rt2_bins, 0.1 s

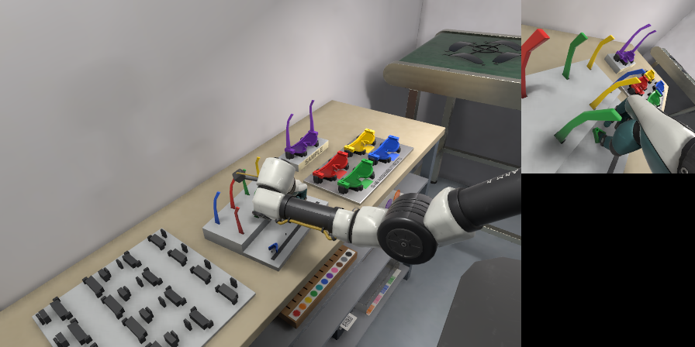R 595 -288 29, 0 0 -100, 30 -95 0, 5, tips 15 32 124, 16 61 125, 7 43 74, -10 40 66, -21 39 60. Base. Camera 149 353 697, 52 -64 -56, -81 -58 -9

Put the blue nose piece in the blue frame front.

0 128 128 128 128 128 128 244 128 129 128 128 127 128 128 128 128 128 128 128 128 128 128 128 128 128
